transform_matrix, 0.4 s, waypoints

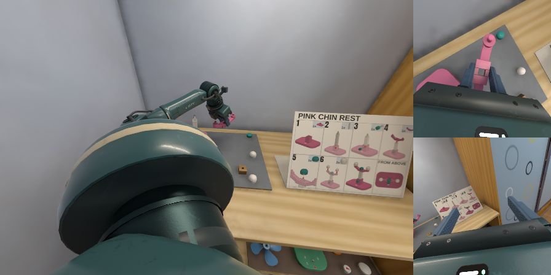R 429 -226 381, 86 51 -7, 51 -86 -3, 110. L 388 659 139, 47 16 -87, 32 -95 0, 31. Base. Head 68 36. Camera 62 81 526, 30 75 -59, 93 -37 0
right matrix: 0.075 0.506 0.859 0.429 0.012 -0.862 0.506 -0.226 0.997 -0.027 -0.071 0.381; gripper: 0.110
left matrix: 0.819 0.325 0.474 0.388 0.283 -0.946 0.159 0.659 0.500 0.004 -0.866 0.139; gripper: 0.031
base: 0.000 0.000 0.000
head: 1.193 0.633

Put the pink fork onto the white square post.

right matrix: 0.075 0.506 0.860 0.428 0.012 -0.862 0.506 -0.226 0.997 -0.027 -0.071 0.381
left matrix: 0.388 0.894 0.224 0.317 0.776 -0.448 0.444 0.669 0.498 0.002 -0.867 0.204; gripper: 0.000
